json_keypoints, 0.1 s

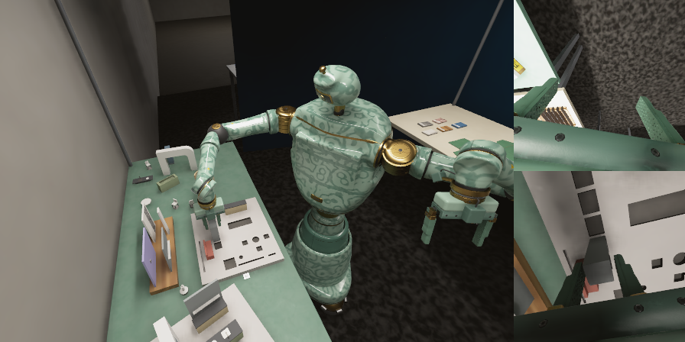R 553 -243 109, 0 0 -100, -87 50 0, 41. L 314 453 367, 20 16 -97, -60 80 0, 110. Base. Camera 909 368 908, -57 -55 -62, -67 74 -5
{"right": {"points": [553.0, -242.3, 229.0, 579.4, -258.1, 109.0, 526.4, -227.4, 109.0]}, "left": {"points": [289.5, 433.9, 482.9, 274.7, 504.8, 367.3, 352.7, 400.8, 366.6]}, "base": [0.0, 0.0, 0.000]}

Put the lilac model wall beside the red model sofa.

{"right": {"points": [552.9, -242.8, 263.5, 579.1, -258.6, 143.5, 526.1, -228.0, 143.5]}, "left": {"points": [289.1, 433.9, 483.0, 274.4, 504.7, 367.3, 352.4, 400.7, 366.7]}, "base": [-0.1, 0.0, 0.000]}
